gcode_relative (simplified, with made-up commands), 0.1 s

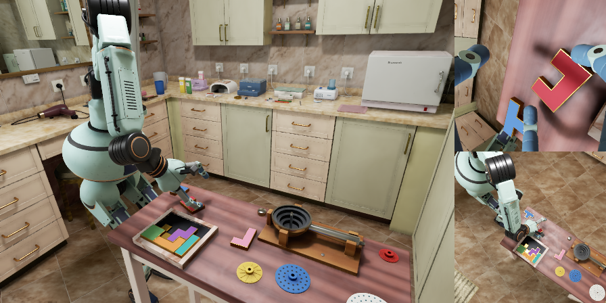R 415 -167 51, 29 59 -76, -33 -68 -65, 91, tips 0 -53 147, 46 27 147, -47 27 147. Base. Camera 798 -749 499, -38 82 -42, 91 40 -4

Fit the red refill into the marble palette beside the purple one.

G91 G1 X0.6 Y0.0 Z-3.7 A0.0 B0.0 C0.0 S91.3
